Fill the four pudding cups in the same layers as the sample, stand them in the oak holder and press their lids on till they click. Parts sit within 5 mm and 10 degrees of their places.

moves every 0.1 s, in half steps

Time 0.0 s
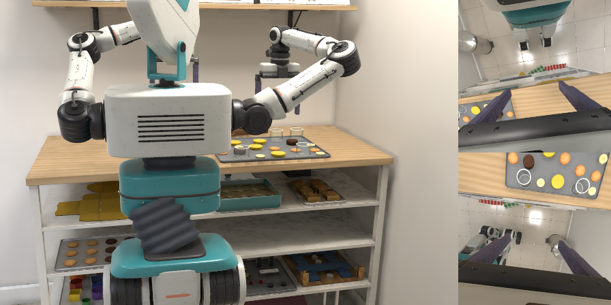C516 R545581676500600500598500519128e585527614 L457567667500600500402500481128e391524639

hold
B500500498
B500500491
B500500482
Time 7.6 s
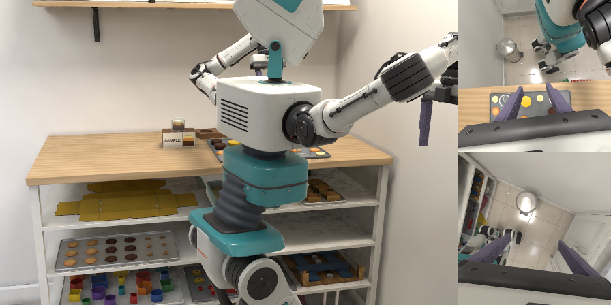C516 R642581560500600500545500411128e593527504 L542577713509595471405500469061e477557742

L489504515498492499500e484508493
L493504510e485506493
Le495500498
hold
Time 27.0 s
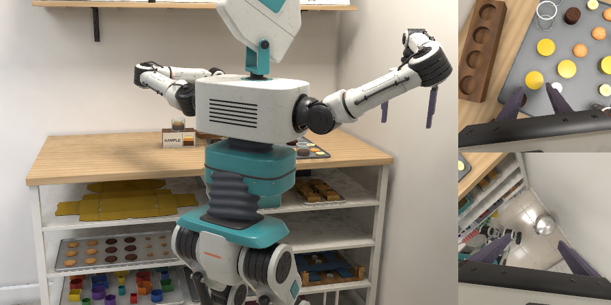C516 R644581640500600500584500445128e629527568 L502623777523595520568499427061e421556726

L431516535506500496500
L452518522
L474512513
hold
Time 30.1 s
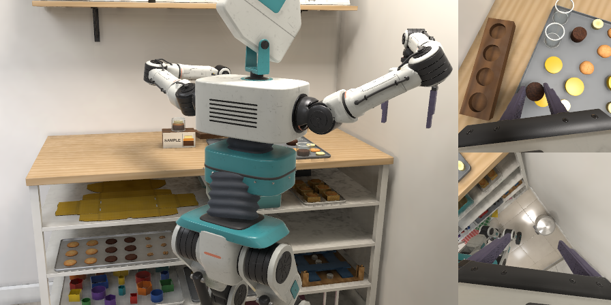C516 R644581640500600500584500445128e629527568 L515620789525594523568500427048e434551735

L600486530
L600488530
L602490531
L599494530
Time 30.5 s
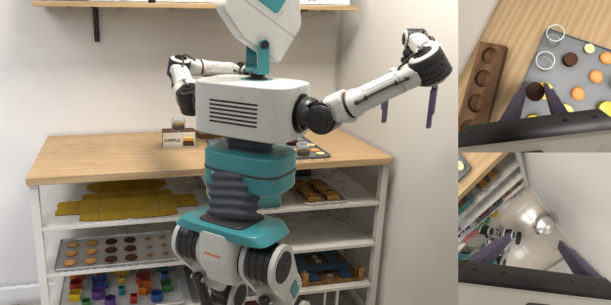C516 R644581640500600500584500445128e629527568 L538617796525594522568499427048e456548742

L583496525
L563498522e570500506
L534498513e538494500
Le509496500
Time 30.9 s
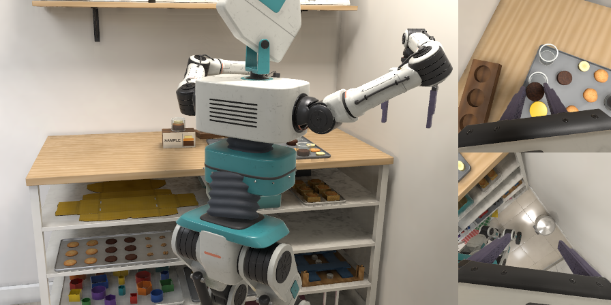C516 R645581640500600500584500445128e629527568 L552617800525594522568499427048e472548743

hold
hold
hold
hold
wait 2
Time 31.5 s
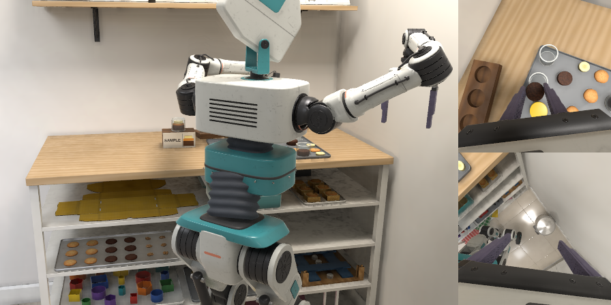C516 R644581640500600500584500445128e629527568 L552617800526594523568500427048e472548743

hold
L515500505
L529502509
L533508509
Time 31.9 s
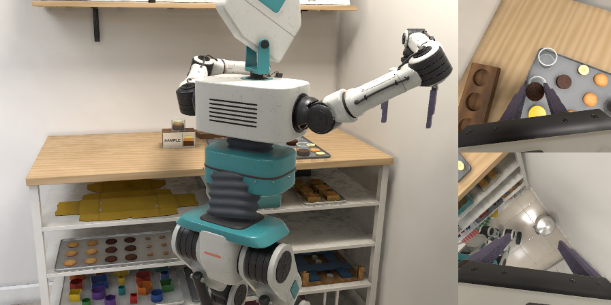C516 R644581640500600500584500445128e629527568 L556617801525594523568499427048e476549743

L527514508
L514518504
L504518502
L500514500
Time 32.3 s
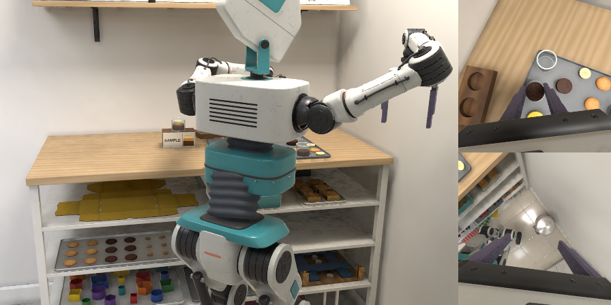C516 R644581640500600500584500445128e629527568 L558621802525594523568500427048e480551743

L500510500500500500513
hold
hold
hold
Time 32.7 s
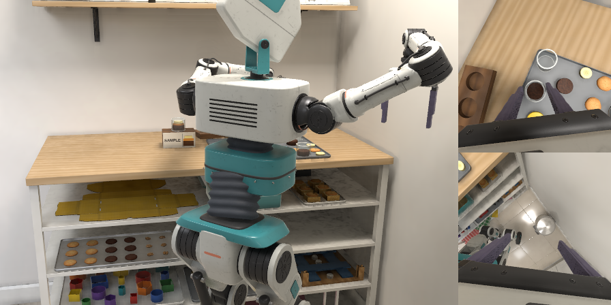C516 R644581640500600500584500445128e629527568 L558622802525594523568500427061e480551744

hold
hold
hold
hold
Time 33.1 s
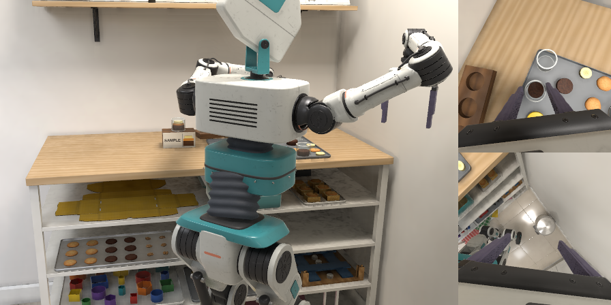C516 R644581640500600500584500445128e629527568 L559622802526594523568500427061e480551744

L504488495503498499500
L512478488503496497500
L526480472505492494500
L539488458508486493500
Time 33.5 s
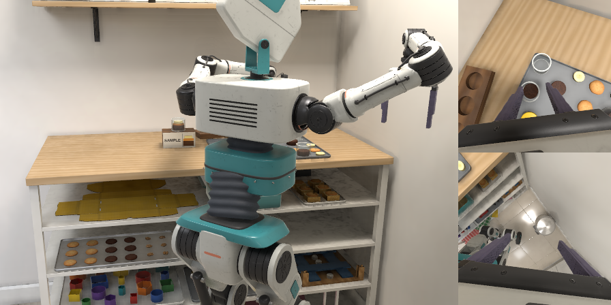C516 R644581640500600500584500445128e629527568 L563618798528592528571500430061e479549743

L544498452510484492500
L545506450510486492500
L540518457509488491500
L533526467508490493500
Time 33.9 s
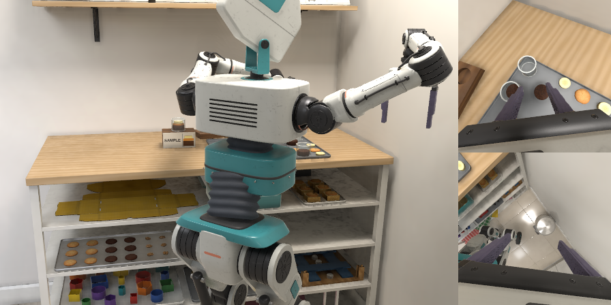C516 R644581640500600500584500445128e629527568 L572620788530588538578500438061e481545742

L519534478504494495500
L510534487503496499500
L504522495
hold
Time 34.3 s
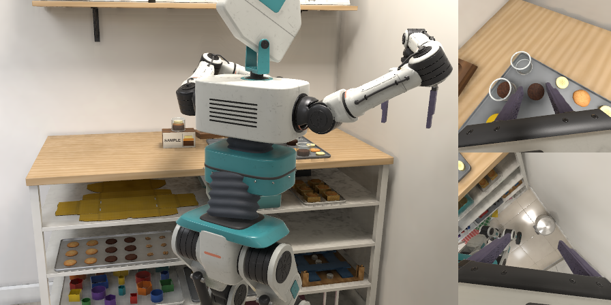C516 R644581640500600500584500445128e629527568 L574626785530587540580500440061e484546742

L500500500
hold
L500502500
L501512498
L501522498
L501522498
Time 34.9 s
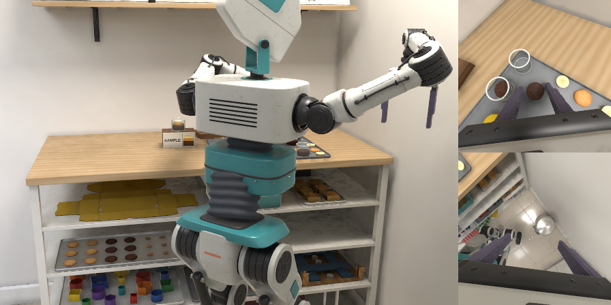C516 R644581640500600500584500445128e629527568 L574629785530587540580500440061e484547742

L502516501
L499512502
L500508500
L500504500
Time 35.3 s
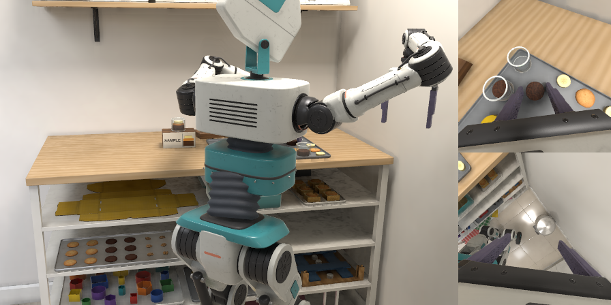C516 R644581640500600500584500445128e629527568 L574631785530587540580500440061e484549742

hold
L500500500501500498484
hold
hold
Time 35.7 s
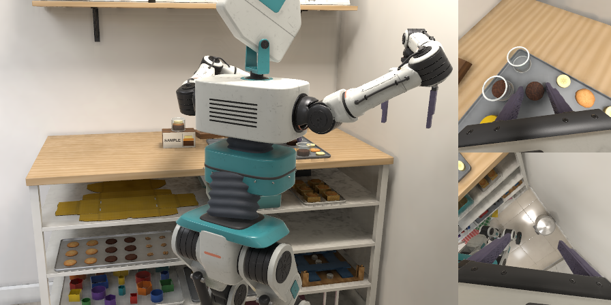C516 R644581640500600500584500445128e629527568 L574631785531586540580500440049e484549742

hold
hold
hold
L501476503e500484496
L501454507e496476494
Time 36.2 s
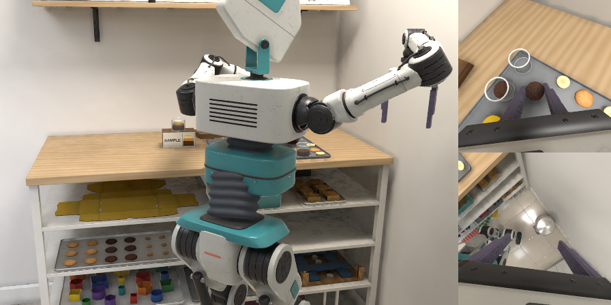C516 R644581640500600500584500445128e629527568 L574628785531586540580500440048e484548742

L506444516e502480495
L511446529
L516456542
L518470552
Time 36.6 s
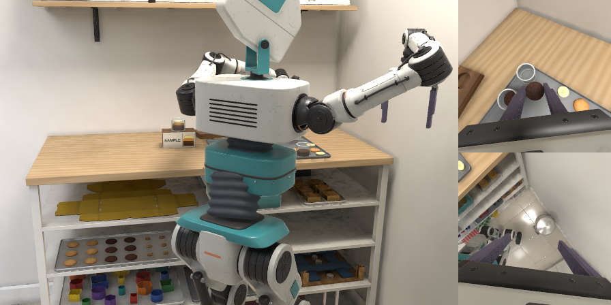C516 R644581640500600500584500445128e629527568 L577617793530586540580500440048e486545741

L517486554
L515496549
L511500529
hold
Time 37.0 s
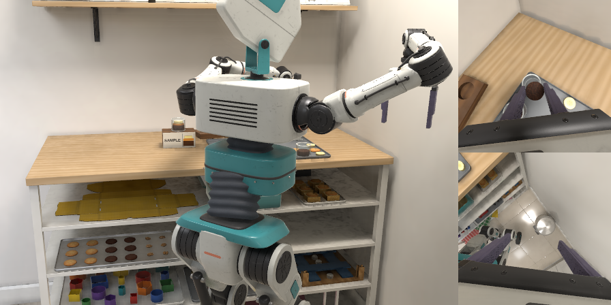C516 R645581640500600500584500445128e629527568 L580616801530587540580500440048e493549740

hold
hold
L503500517
L509500533
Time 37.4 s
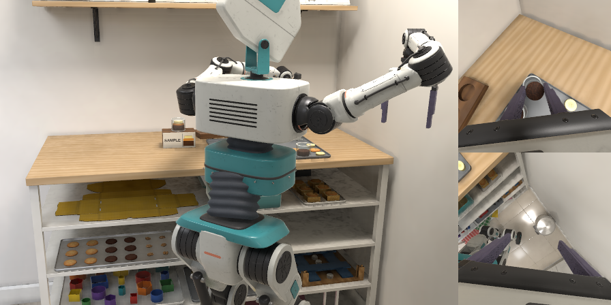C516 R644581640500600500584500445128e629527568 L580616804530586540580500440048e494550740

L512508532
L508514526
L504518515
L502516505
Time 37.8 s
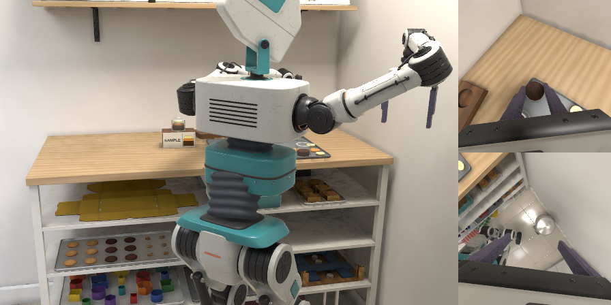C516 R644581640500600500584500445128e629527568 L582620808530587540580500440048e499554739

L500514500
L500508500500500500513
hold
L500500500
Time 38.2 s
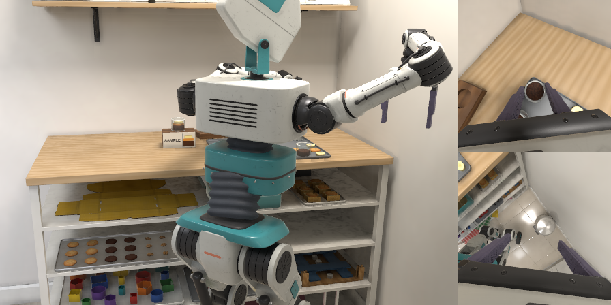C516 R644581640500600500584500445128e629527568 L582621808530587540580500440061e499555739

hold
hold
hold
L499492488499500502500
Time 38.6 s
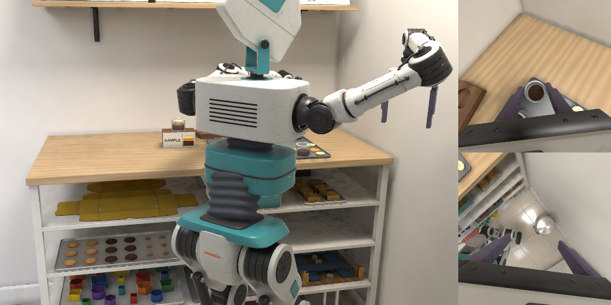C516 R644581640500600500584500445128e629527568 L582621808530587540580500440061e499555739

L495484472497498501500
L493486444495494502500
L489498418493492506500
L487504404492490507500
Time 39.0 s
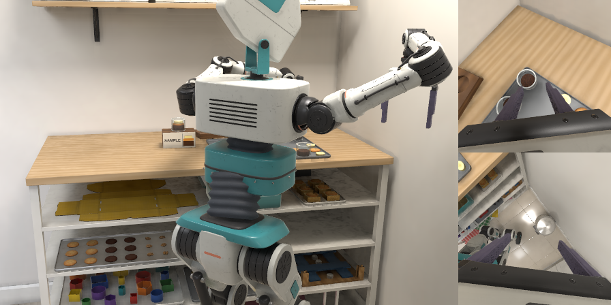C516 R644581640500600500584500445128e629527568 L580619794526589538583500444061e494549740

L487508399490490507500e485460493
L486514397489490506500
L486520397489488506500
L487526404490490507500
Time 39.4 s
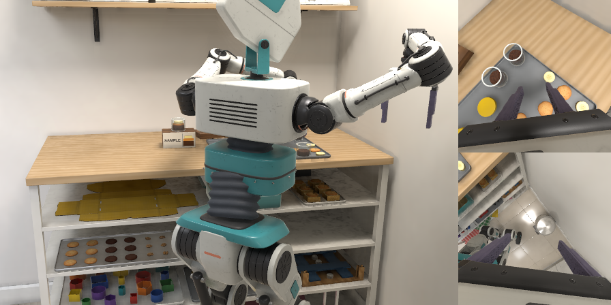C516 R644581640500600500584500445128e629527568 L577622771520592534587500451061e491542738

L489532414490492507500
L492536437491494505500
L495532463495496502500
L497520483497498501500
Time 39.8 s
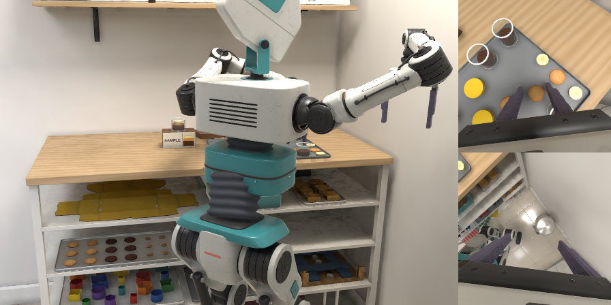C516 R644581640500600500584500445128e629527568 L575629760516594531589500454061e493541738

hold
hold
hold
hold
L503512499
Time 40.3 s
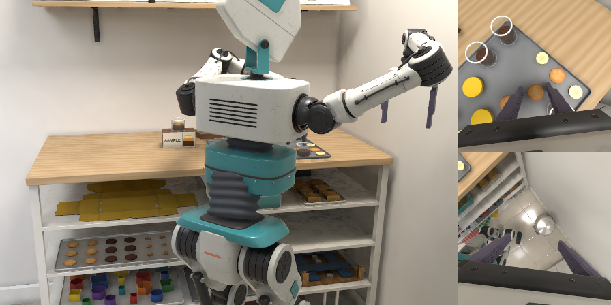C516 R644581640500600500584500445128e629527568 L575629759516594531589500454061e493542738

L503524499
L500524500
L500518500
L500512500
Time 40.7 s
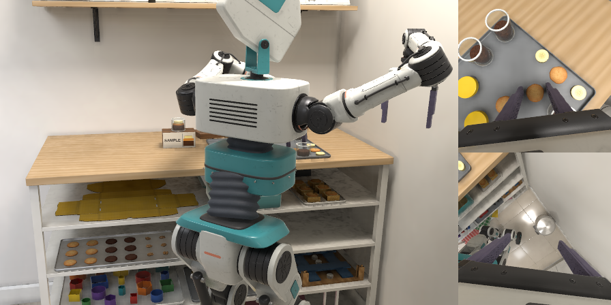C516 R644581640500600500584500445128e629527568 L575634759516594530589500454061e494544738

L500508500
hold
hold
L500504500500500500482
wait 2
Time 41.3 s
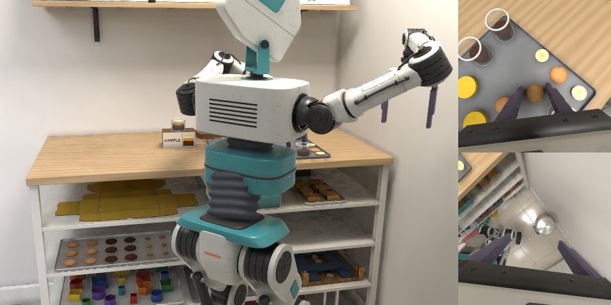C516 R644581640500600500584500445128e629527568 L575634759516594531589500454051e495544738

hold
hold
hold
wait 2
L501478498
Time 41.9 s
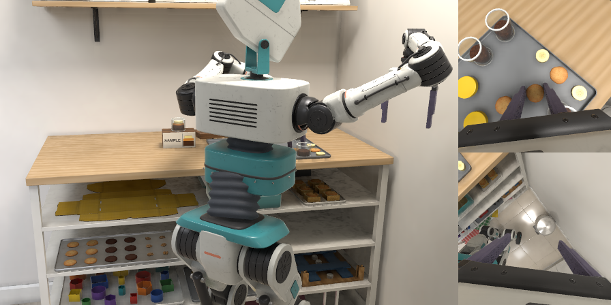C516 R644581640500600500584500445128e629527568 L575634759516594531589500454047e494544738

L501452494
L505436485
L508438473e500462485
L512456459
